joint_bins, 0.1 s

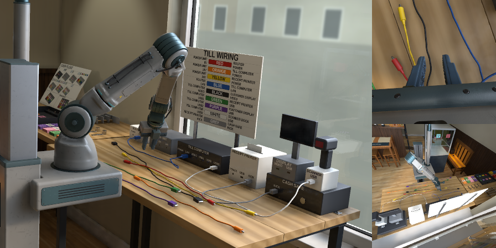R joints 34 47 60 124 -47 20 -22, 485 196 892, 11 45 -89, 97 -25 0, 28. Torso joints 521. Base. Camera -694 -1531 1410, 61 77 -19, 79 -61 7

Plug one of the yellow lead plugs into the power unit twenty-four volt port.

115 132 128 124 127 132 126 65 128 128 128 128
